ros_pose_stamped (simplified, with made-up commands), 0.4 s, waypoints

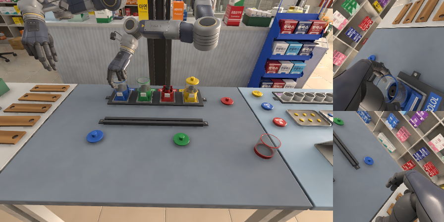R 413 -387 203, 0 0 -100, 94 33 0, 66, tips 15 6 124, 24 87 125, 6 87 125, -10 40 66, -22 39 60. L 355 -171 86, 1 -1 -100, -86 52 -1, 49, tips 16 -13 124, 24 -77 125, 6 -78 124, -11 -43 56, -22 -42 51. Base. Camera 982 36 445, -77 1 -64, 0 100 2
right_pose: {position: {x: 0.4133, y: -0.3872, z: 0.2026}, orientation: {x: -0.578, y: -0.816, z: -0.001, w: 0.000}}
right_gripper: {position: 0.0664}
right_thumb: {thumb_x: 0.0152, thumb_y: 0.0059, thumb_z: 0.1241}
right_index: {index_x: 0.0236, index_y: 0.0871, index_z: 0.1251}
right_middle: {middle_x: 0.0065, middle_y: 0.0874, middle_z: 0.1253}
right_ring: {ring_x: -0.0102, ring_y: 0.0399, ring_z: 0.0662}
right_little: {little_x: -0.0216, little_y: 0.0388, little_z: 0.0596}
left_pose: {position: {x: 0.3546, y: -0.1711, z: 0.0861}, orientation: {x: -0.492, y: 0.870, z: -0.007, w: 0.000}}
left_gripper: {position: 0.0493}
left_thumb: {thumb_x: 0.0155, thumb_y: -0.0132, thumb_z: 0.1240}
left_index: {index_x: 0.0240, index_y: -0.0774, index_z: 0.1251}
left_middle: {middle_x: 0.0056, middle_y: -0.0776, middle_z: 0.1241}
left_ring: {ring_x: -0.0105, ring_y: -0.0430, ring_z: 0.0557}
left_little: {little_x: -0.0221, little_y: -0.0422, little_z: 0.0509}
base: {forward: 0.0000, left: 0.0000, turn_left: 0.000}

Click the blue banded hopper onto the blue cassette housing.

right_pose: {position: {x: 0.4144, y: -0.3878, z: 0.2022}, orientation: {x: -0.578, y: -0.816, z: 0.000, w: 0.001}}
right_gripper: {position: 0.0667}
right_thumb: {thumb_x: 0.0153, thumb_y: 0.0060, thumb_z: 0.1239}
right_index: {index_x: 0.0236, index_y: 0.0873, index_z: 0.1251}
right_middle: {middle_x: 0.0065, middle_y: 0.0874, middle_z: 0.1254}
right_ring: {ring_x: -0.0102, ring_y: 0.0400, ring_z: 0.0664}
right_little: {little_x: -0.0212, little_y: 0.0386, little_z: 0.0588}
left_pose: {position: {x: 0.3531, y: -0.1694, z: 0.0680}, orientation: {x: -0.492, y: 0.871, z: 0.000, w: 0.000}}
left_gripper: {position: 0.0346}
left_thumb: {thumb_x: 0.0172, thumb_y: -0.0440, thumb_z: 0.1175}
left_index: {index_x: 0.0221, index_y: -0.0615, index_z: 0.1224}
left_middle: {middle_x: 0.0057, middle_y: -0.0633, middle_z: 0.1213}
left_ring: {ring_x: -0.0107, ring_y: -0.0433, ring_z: 0.0554}
left_little: {little_x: -0.0214, little_y: -0.0413, little_z: 0.0508}
base: {forward: 0.0001, left: -0.0001, turn_left: 0.000}
